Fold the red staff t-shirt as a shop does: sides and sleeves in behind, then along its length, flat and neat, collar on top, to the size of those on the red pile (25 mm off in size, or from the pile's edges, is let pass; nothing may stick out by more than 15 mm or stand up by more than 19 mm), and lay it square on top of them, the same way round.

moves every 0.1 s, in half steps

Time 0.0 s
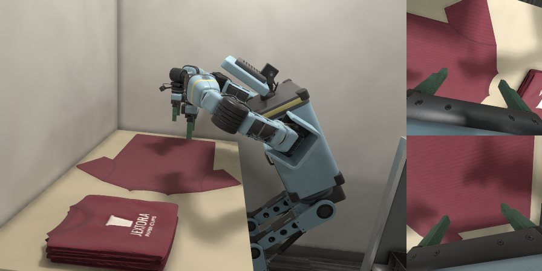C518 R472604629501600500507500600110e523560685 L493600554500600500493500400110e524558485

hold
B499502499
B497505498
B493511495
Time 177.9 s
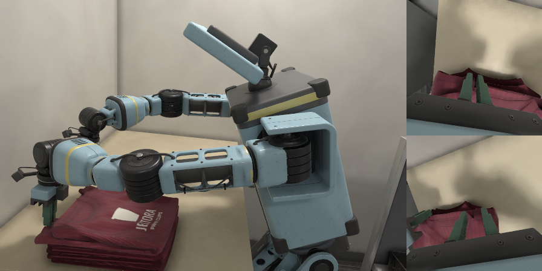C518 R403626482482597484506517598030e471564540 L398638439492600495507505600010e471578407

L497498501
L497498501500500500497
hold
L500500500500500500506
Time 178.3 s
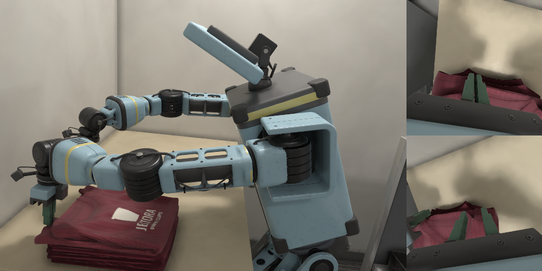C518 R403626481482597484506517598030e471564540 L398638439492600495507505600004e471577408

hold
hold
L500500500500500500497
hold
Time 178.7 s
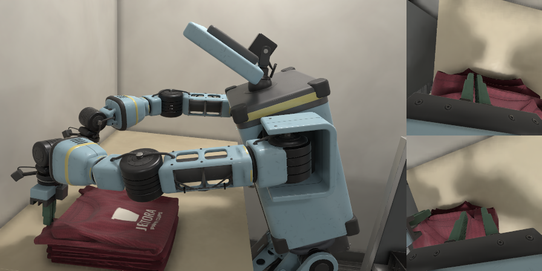C518 R403626481482597484506517598030e471564540 L398638439492600495507505600004e471577407

hold
L500500500500500500506
hold
L500498500
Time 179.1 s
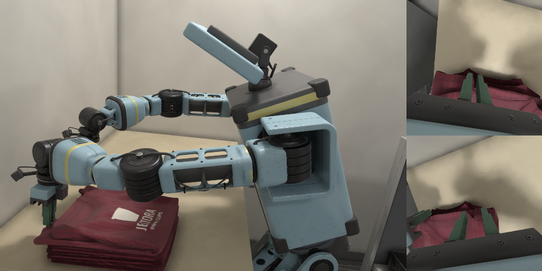C518 R403626481482597484506517598030e471564540 L398638439492600495507505600010e471577407

L497490501
L494482501
L493476500
L495474497501500498500
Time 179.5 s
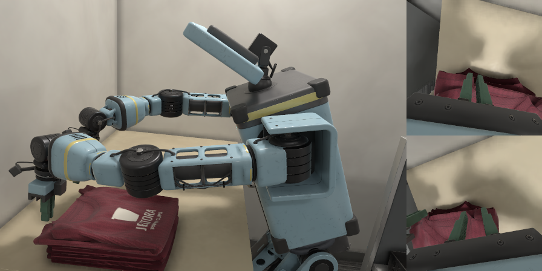C518 R403626482482597484506517598030e471564540 L396634439493600495508505600010e470575408

L498472489504500498500
L500472483
L498474474503500499500
L500476471504500498500
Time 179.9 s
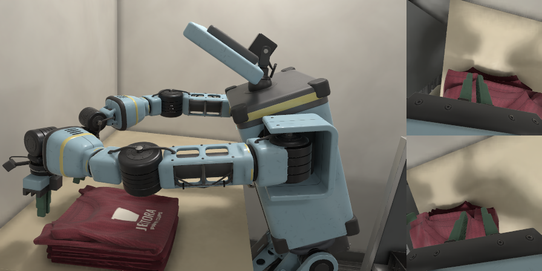C518 R403626481482597484506517598030e471564540 L396628435494600498507503600010e470573405

L501480467504500498500
L500486468504500498500
L501490474
L502494482
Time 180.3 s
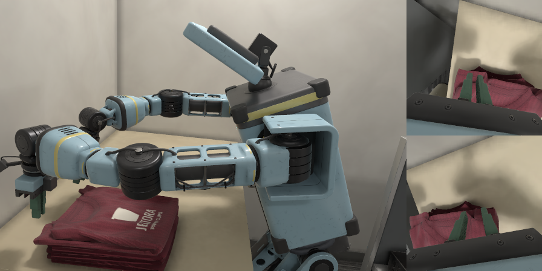C518 R403626481482597484506517598030e471564540 L396625429495600500508500600010e470571400

hold
hold
L500500500
hold
R500500500500500500504
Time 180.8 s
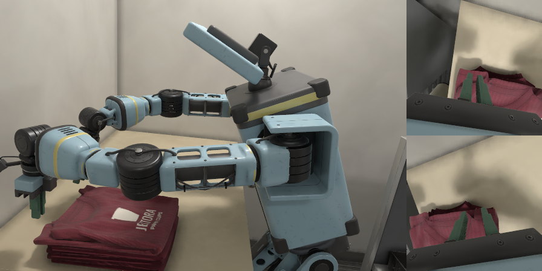C518 R403626482482597484506517598030e471564540 L397625428495600500508500600010e471571399

R498500499503500499500
R498502499507500500500
R499506497510500500500
R498510499512502501500
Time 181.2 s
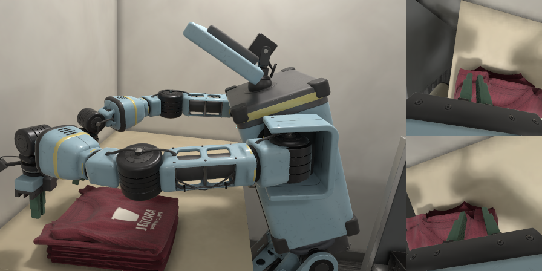C518 R403627481482598489506512599034e471564537 L397625428495600500508500600010e471571399

R498516499514502500500
R500520500514502500500
R500522500514502500500
R499524502512502501500
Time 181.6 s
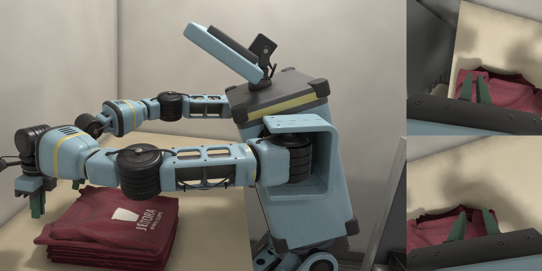C518 R403631481481598500508502600034e472565531 L397625428495600500508500600010e471571399

R500530500
R502532501
R500526500
R499516502
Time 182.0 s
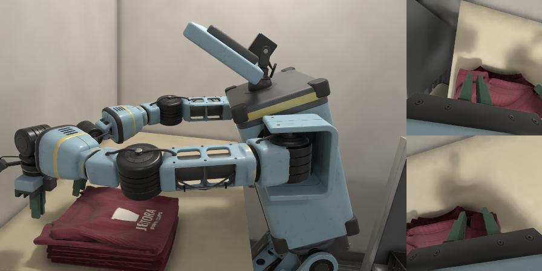C518 R403637481481598501508500600034e472568528 L397625428495600500508500600010e471571399

R500508500
hold
hold
R501500498500500500482
R502500497
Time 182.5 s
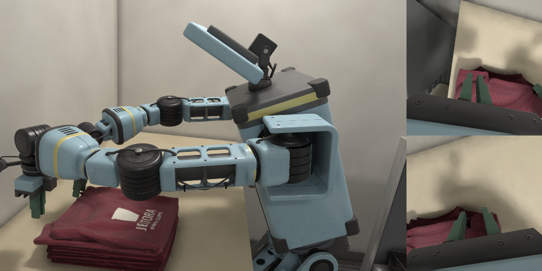C518 R403638481481598501508500600033e472569528 L397625428495600500508500600010e471571399

R502500497
R502500497500500500496
hold
hold
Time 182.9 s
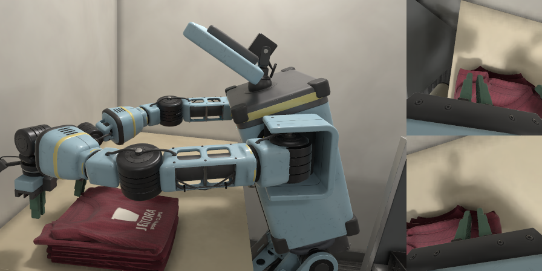C518 R403638481481598501508500600015e472569528 L397625428495600500508500600010e471571399

hold
R500500500500500500493
R500500500500500500493
R500500500500500500495
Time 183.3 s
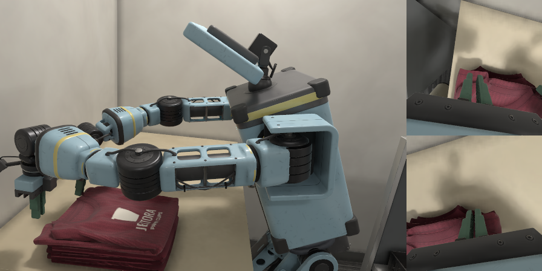C518 R403638481481598501508500600002e472569528 L397625428495600500508500600010e471571399

hold
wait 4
R499500497
R499500494
R498502492
